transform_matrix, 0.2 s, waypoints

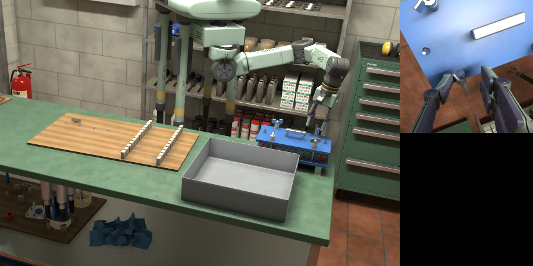R 684 184 157, -13 -7 -99, -87 -47 15, 44. Base. Camera 1988 -1042 870, -80 43 -42, 45 89 7
matrix: 0.470 -0.872 -0.134 0.684 -0.882 -0.466 -0.066 0.184 -0.005 0.149 -0.989 0.157; gripper: 0.044
base: 0.000 0.000 0.000

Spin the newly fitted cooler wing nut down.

matrix: 0.468 -0.874 -0.128 0.671 -0.884 -0.464 -0.065 0.163 -0.002 0.144 -0.990 0.158; gripper: 0.045
